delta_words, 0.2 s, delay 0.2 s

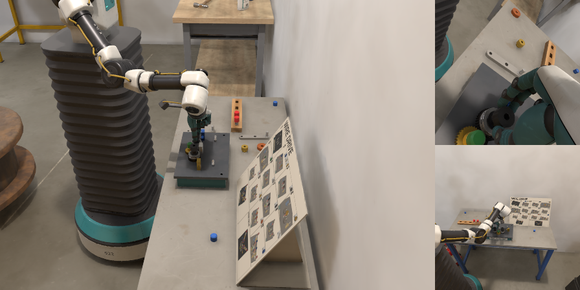R -80 787 1207, 1 100 0, 4 0 100, 24, tips 15 26 124, 24 65 126, 6 65 125, -10 40 66, -21 40 59. Base. Camera 1696, 0 57 82, 100 0 0

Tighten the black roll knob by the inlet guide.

R down 1 cw 31 close 18t503525492i498488496m500489495r500500497l500500498 B500500500
